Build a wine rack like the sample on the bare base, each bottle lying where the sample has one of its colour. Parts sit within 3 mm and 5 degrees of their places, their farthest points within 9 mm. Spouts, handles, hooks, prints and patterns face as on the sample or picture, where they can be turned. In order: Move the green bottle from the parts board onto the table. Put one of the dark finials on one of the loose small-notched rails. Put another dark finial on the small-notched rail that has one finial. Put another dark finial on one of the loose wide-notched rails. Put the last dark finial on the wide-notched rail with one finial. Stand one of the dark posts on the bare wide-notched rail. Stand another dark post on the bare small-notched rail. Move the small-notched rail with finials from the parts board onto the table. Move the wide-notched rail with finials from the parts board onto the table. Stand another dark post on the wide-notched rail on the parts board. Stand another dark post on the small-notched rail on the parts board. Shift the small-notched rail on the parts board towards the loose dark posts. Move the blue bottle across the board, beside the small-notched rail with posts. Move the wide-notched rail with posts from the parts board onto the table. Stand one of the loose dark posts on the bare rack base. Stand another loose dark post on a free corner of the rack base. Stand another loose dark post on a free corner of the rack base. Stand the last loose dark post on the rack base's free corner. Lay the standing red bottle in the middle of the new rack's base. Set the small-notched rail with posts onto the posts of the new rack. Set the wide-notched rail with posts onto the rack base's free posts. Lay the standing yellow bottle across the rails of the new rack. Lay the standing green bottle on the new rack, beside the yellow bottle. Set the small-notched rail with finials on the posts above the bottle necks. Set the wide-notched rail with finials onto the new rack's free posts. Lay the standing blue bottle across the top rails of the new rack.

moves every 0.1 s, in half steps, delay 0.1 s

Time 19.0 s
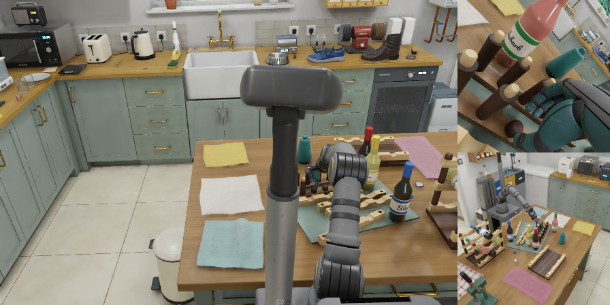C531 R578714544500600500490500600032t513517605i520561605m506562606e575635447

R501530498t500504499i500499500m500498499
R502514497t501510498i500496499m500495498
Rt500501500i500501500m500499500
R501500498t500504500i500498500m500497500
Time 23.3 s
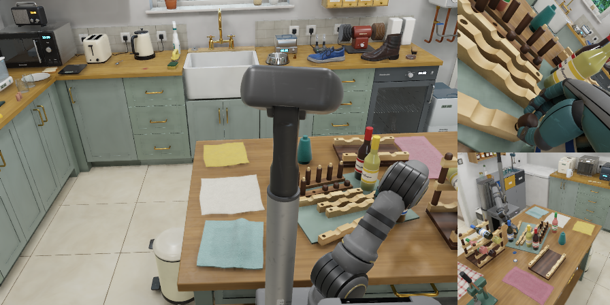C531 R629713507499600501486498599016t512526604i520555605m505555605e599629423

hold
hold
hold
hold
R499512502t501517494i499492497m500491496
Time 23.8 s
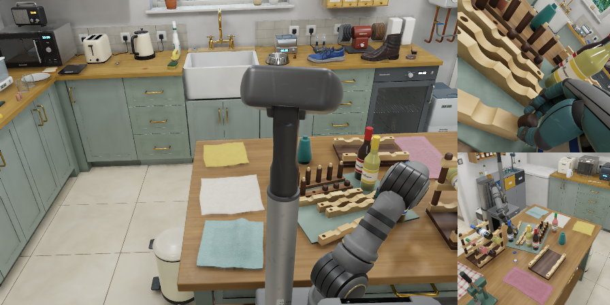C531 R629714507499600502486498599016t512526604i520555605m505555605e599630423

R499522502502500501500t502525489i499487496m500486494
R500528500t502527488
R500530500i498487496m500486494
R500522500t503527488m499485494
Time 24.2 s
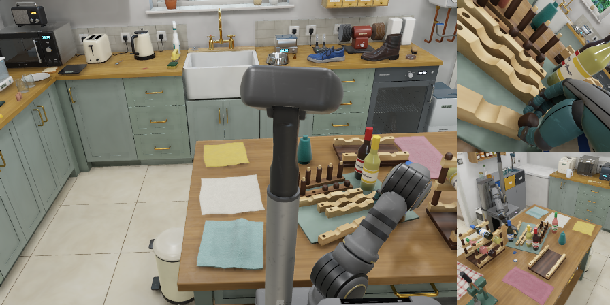C531 R629717507498600503487497599015t512527604i521554605m506555605e601631423

hold
R500520500t504527488i498488496
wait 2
R502510501t502515495i499494498m500493498
R502504501t499500500i499500500m500499500
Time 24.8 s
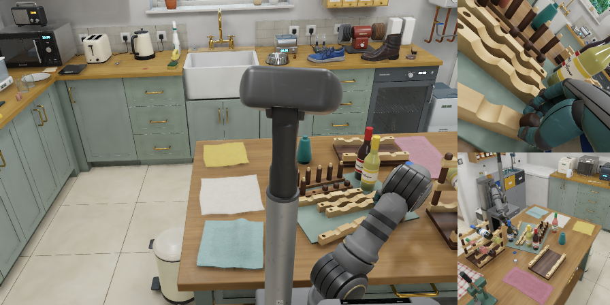C531 R629717507499600503486497599014t512527604i520553604m504554604e601631423

R502502501t500499500i500501500m500501500
R500498500t500499500i500502500m500502500
R501474498t500499500i500502500m500503501
R498448503t500501500i500501500m500500501
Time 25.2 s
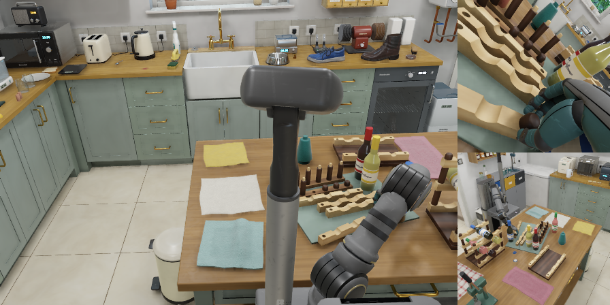C531 R629717507498600502486497599019t512524604i520555605m504556604e601631423

R479432522t500493499i500506500m500505500
R456438547498502499500t501492500m501506500
R432460569m501504500
R417482586498504499500m501502501
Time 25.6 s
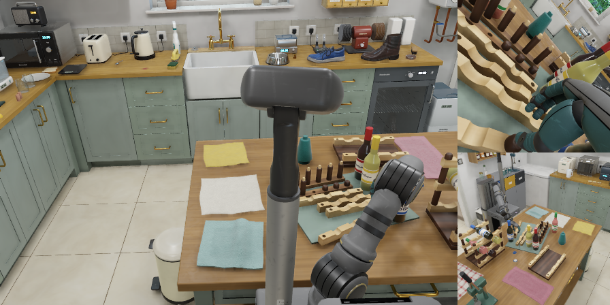C531 R624707512499600502487498599030t512518604i520561605m505562604e596627424

R410496593i500501501
R407500596
R406502595498502499500
R405502596
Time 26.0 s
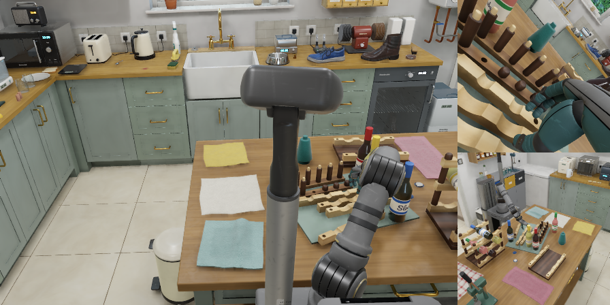C531 R606705529499600501489499599034t512516604i520562606m505563605e588630435

R406502595500504497500
R412506589
R434522566
R460538540
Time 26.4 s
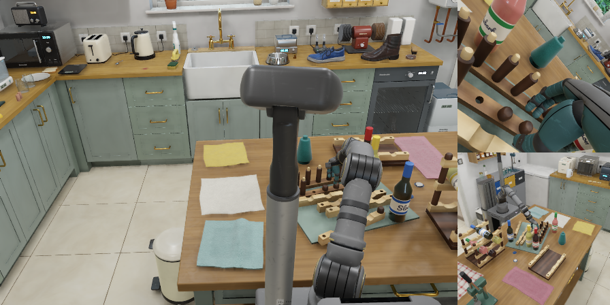C531 R592706543500600500490500600034t512516604i520562606m505563605e582634444

R485534517
R496520505
hold
hold
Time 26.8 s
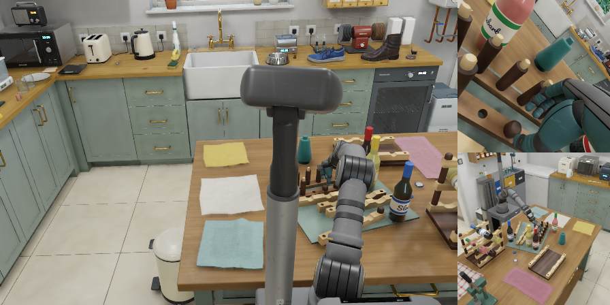C531 R589711547500600500490500600034t512516604i520562606m505563605e580638448

R500500500
R500502500
R500516500499502502500
R501532498
R501542498
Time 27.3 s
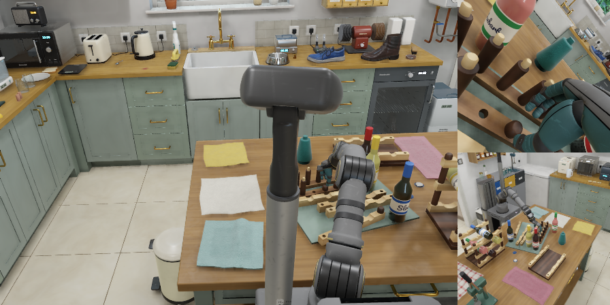C531 R589712547500600500491500600034t512516604i520562606m505563605e580638449

R501542498
R500530500
hold
hold
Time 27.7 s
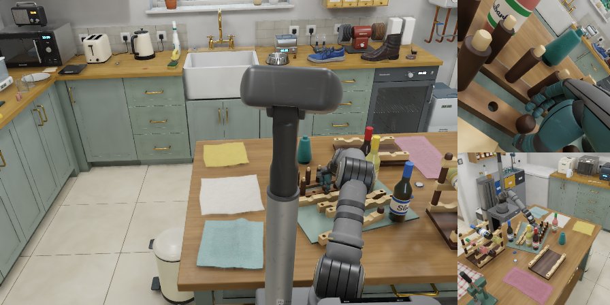C531 R589719546500600500491500600034t512516604i520562606m505563605e581641450

Rt500503500i500496500m500497500
Rt500508500i500490500m500492500
Rt500511500i500494500m500489500
Rt500509500i500493499m500495500
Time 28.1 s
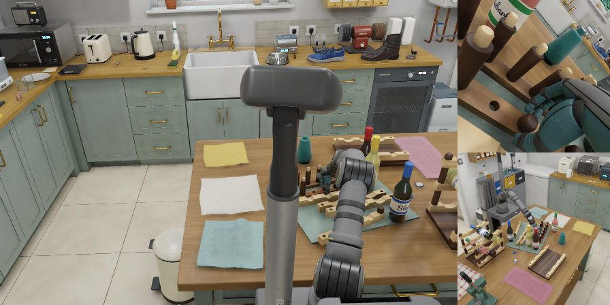C531 R589720546500600500491500600023t512521604i520556606m505558605e581641450

Rt500503500m500497500
Rt501503499i499496499m500497498
Rt501509497i499494498m500494497
Rt501510496m500494497
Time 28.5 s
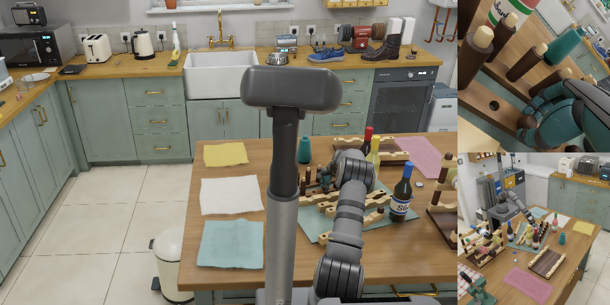C531 R589720547500600500491500600018t513524605i520553605m505554605e581641450

R501496498t501511497i499494499m500494498
R501472498
R500448490500498500500
R491432458500490500500m499493498
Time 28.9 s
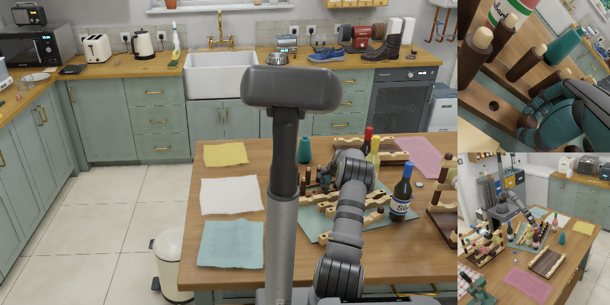C531 R589719546500600500491500600016t513524604i521553606m506554605e581640450

R482434423500480500500
R475442392500474500500t501512497i499494498
R473450378500470500500t501513496i499493498m500493497
R469460370500468500500t501515495m500492497
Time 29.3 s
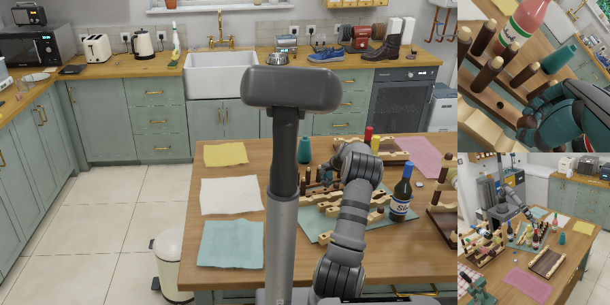C531 R586706533500600501480499598016t513524604i520552606m505553605e582626435

R468470368498468499500t501516495i498492498
R467484366497466500500
R467496366497466500500i498492497
R467508366497466500500
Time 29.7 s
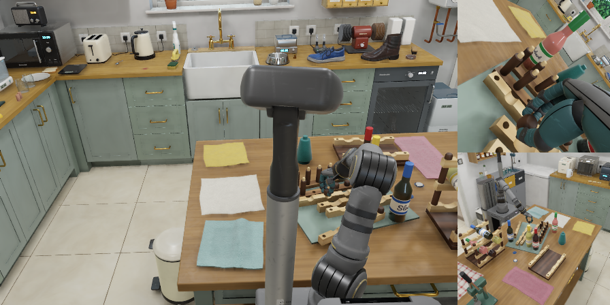C531 R581701510500600501462499592016t513525604i520552606m505554605e578617417

R468518368499468502500
R469526370499470502500
R472532380499472502500
R481542414497478500500
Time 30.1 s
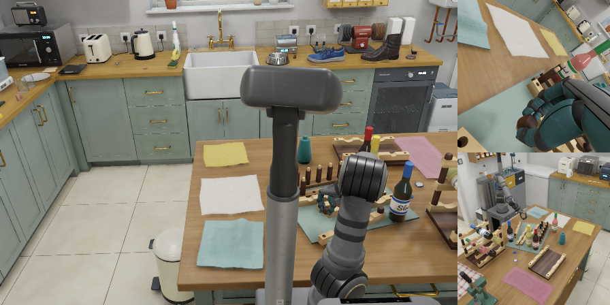C531 R576705487500600501445500584016t513525604i520552605m505553605e565613407

R488546452
R496536482
Rt500510497i499495498m500494498
hold
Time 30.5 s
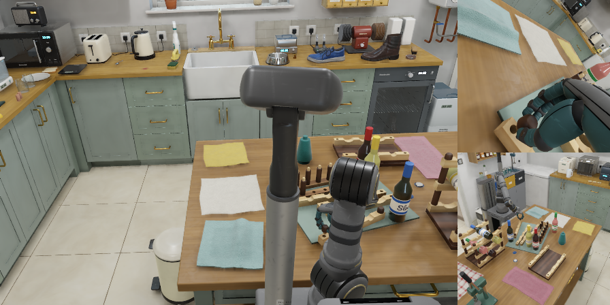C531 R574711478500600500439500579016t513525604i520552605m505553605e565613407

R500500500500500500500
Rt500511497i499495499
R502500501
hold
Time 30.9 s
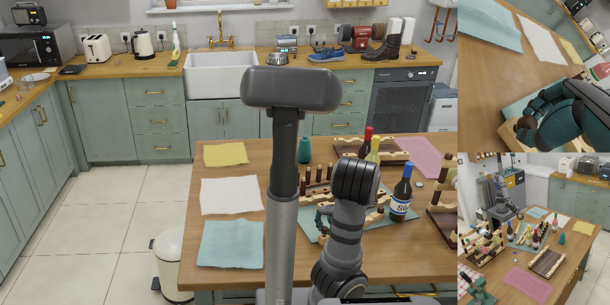C531 R574712478500600500439500579016t512524604i520552605m505554605e565613407

R500504503501500498500
R499506504
hold
R500504503
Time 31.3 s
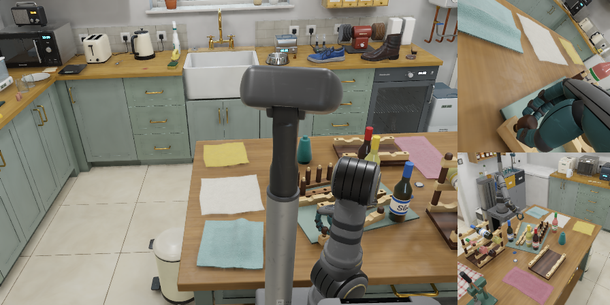C531 R574712478501600500439500579016t512524604i520552606m505554606e566614407

R502508501
R502512501
hold
hold
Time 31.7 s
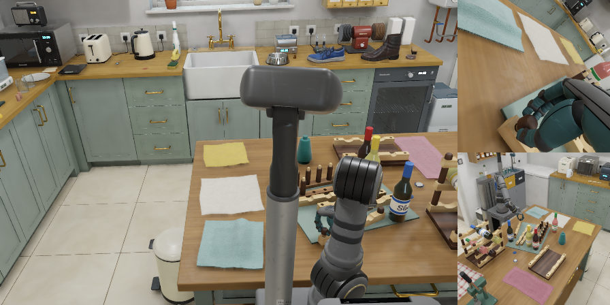C531 R574714478501600500439500579016t512524604i520552606m505554606e567614408

hold
R500510500502500501500t501514496i499493498m500492497
R500520500t502522492i498489496m500488495
R502526501503500500500t503529488i498486495m499485493
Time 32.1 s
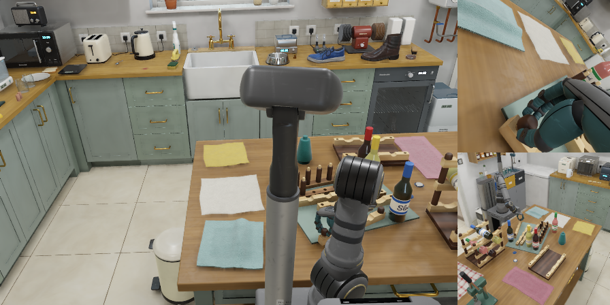C531 R574714478501600500439500579016t512524604i520552606m505554605e568614408

R502526501t503529487
R502520501t503530487i497486495m499485493
Rt504529487i497485494
hold
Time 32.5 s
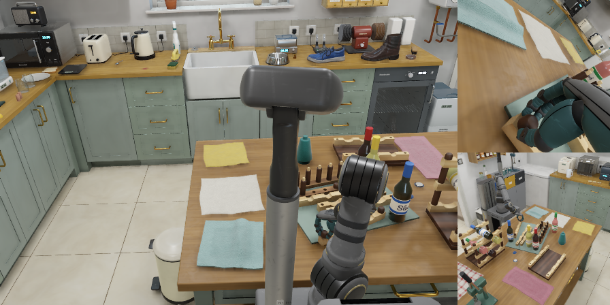C531 R574717478500600502439498579014t512524604i520550605m505552605e570614409

hold
Rt503528489i497488496m500488495
R500514503t503527489i496490496m500489495
Rt503526490m500490496
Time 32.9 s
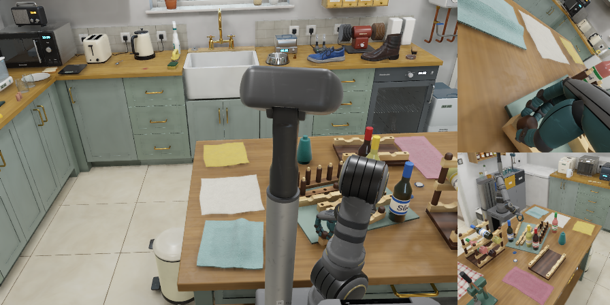C531 R574717478500600502439498579014t512523604i521548604m505551604e570614409

R500510503t503524491i497492497m499491496
R502502504t503524492
R502498504t503525491i498491497
Rt503526491m500490496
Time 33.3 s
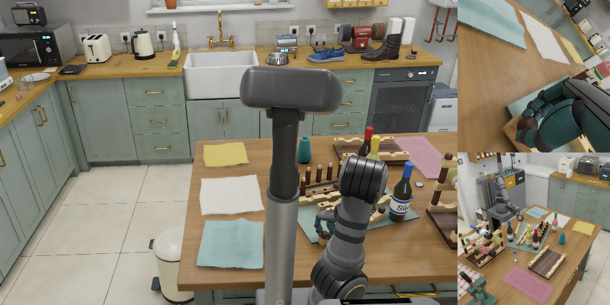C531 R574717478500600502439499579015t512522604i520548604m505551604e570614409

Rt501513497i499495498m500495498
Rt500499500i500499499m500499499
Rt500498500i500500499m500500499
Rt500498500i500501500m500501500
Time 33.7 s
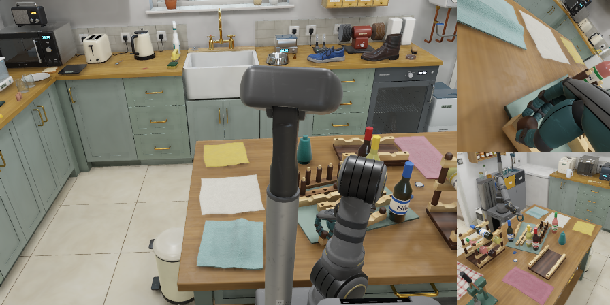C531 R574717478501600502439499579017t512522605i520550605m505552605e569614409

Rt500499500i500502500m500502500
Rt500498500i500502500m500503500
Rt500494499i500510500m500509500
Rt501496500i500510501
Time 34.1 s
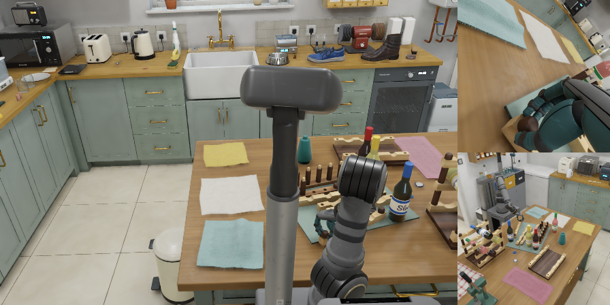C531 R574717478501600502439499579022t512519605i520552604m505555604e570614409

Rt501498500
hold
R500484500t500501500m501501501
R502458501
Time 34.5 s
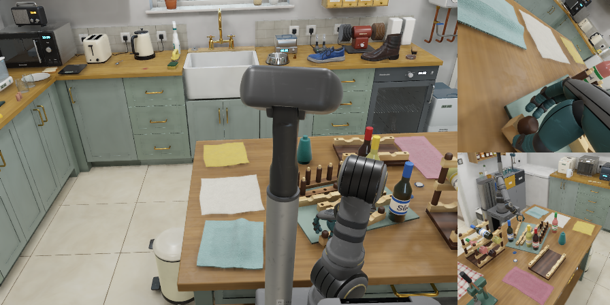C531 R574717478501600502439499579034t513515604i520561605m505562605e570614409

R507438515500506500500i500501500
R516434539500516500500
R526448566499528502500
R533472586499538502500
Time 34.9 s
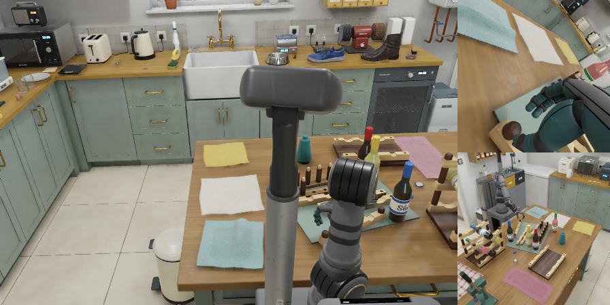C531 R575708481501600502442499581034t513516604i520562605m506563605e564613406

R538490600502544501500
R540500604502544501500
R542502605502546501500
R542502605500546500500
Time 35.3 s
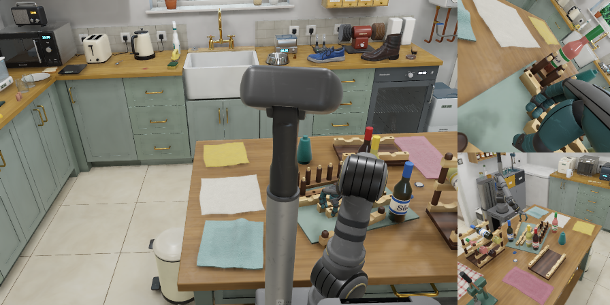C531 R581704497500600501463499593034t513516604i520562605m506563605e572615411

R541502607501546498500
R539504606501546498500
R539504606503546500500
R539504606502546501500
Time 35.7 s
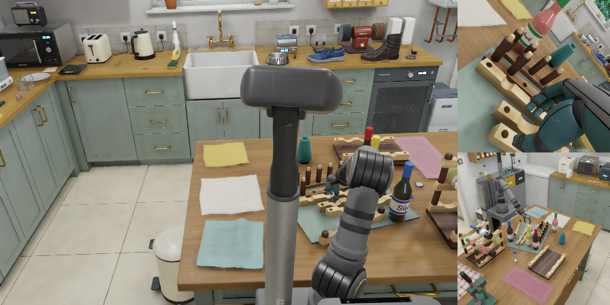C531 R588705517500600500493500600034t513516604i520562605m506562605e578620426

R541502607501546498500
R542504605501546498500
R540504604501546498500
R541504602500546500500
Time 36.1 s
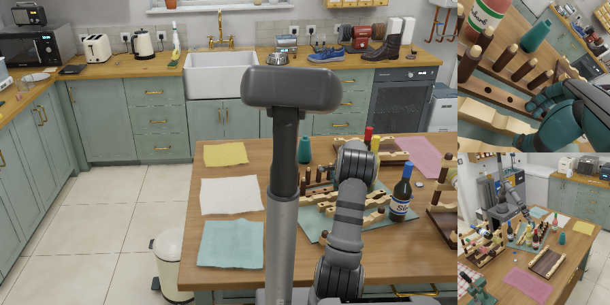C531 R594705533500600500517500598034t513516604i520562605m506562605e574626438

R533514586501538498500
R523534559501526498500
R512540531
hold
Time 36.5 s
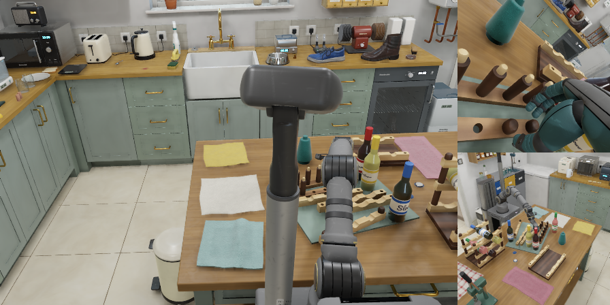C531 R600708549500600500540500592034t513516604i520562605m506562605e571639451

hold
hold
hold
R501518498498500499500
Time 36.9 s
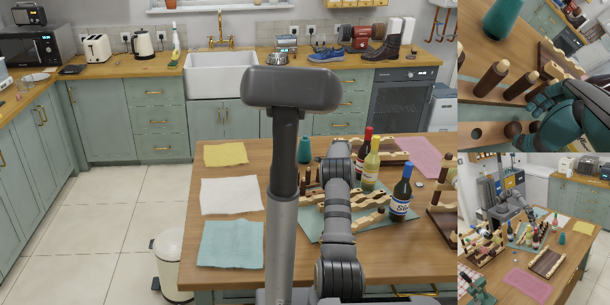C531 R600711550500600501542499591034t513516604i520562605m506562605e570641453

R501534498
R501546498
R501544498
R501532498
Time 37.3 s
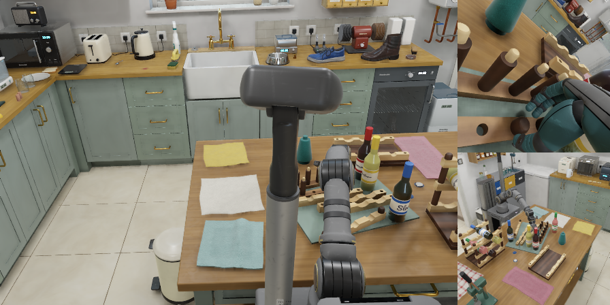C531 R600718550501600500541500591034t513516604i520562605m506562605e570644455

hold
hold
Rt500503500i500497500m500497500
Rt500508500i500491500m500491500
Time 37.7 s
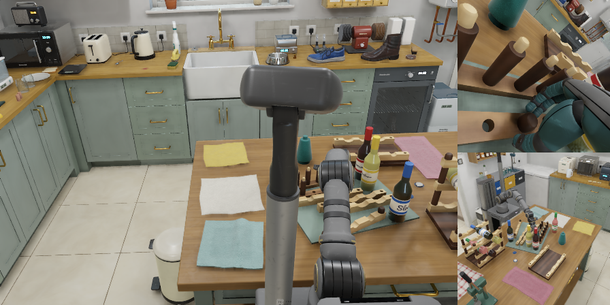C531 R600720550500600500542500591033t513517604i520562605m506562606e570644455

Rt500505500i500495500m500495500
Rt500506499m500497499
Rt501512498i499495499m499495498
Rt501516495i499492498m499492497
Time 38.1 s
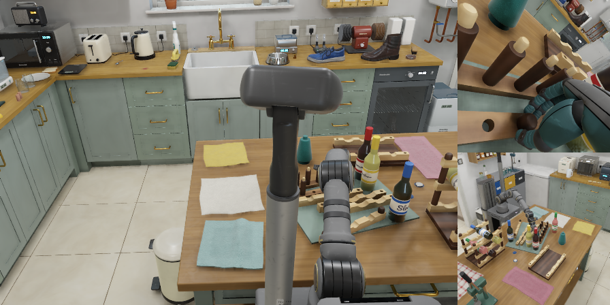C531 R600720550500600500542500591020t513523604i520556605m506556605e570644455

Rt500498500i500499500m500500501
Rt500503499i500497499m500498499
Rt501510497i499494498m500495498
Rt501515496i499493498m500493497
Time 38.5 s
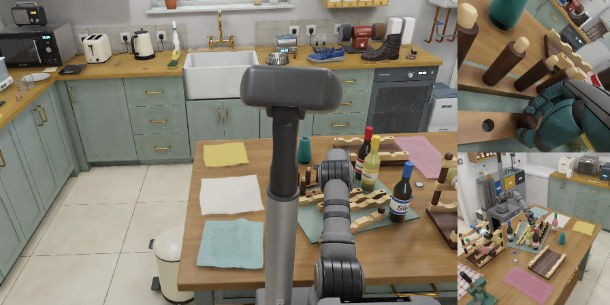C531 R600720550500600500542500591017t513525604i520554605m505555605e570644455

R500496500t501514496
R501476498t501514496i499493498m500493498
R502452494500504500500
R510436470500512500500
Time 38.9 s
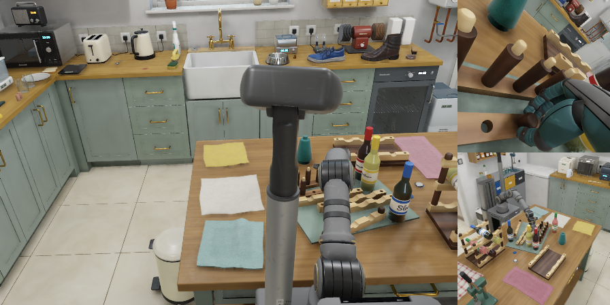C531 R600718550500600500542500591016t513526604i520554605m505555605e570644455

R517434443500520500500
R530440418500528500500
R541448406499536502500
R561462413499540502500
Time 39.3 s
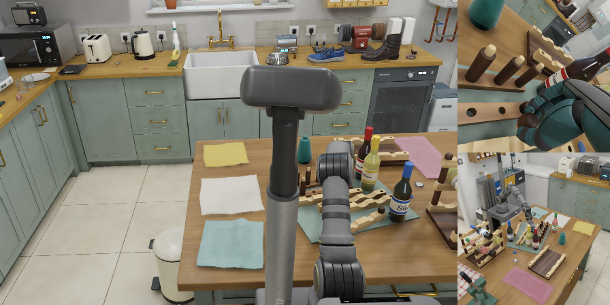C531 R604707540500600500553499585016t513526604i520554605m505555605e567635448

R578476431499542502500
R600492459498542499500
R614504480498540499500
R622512496498538499500
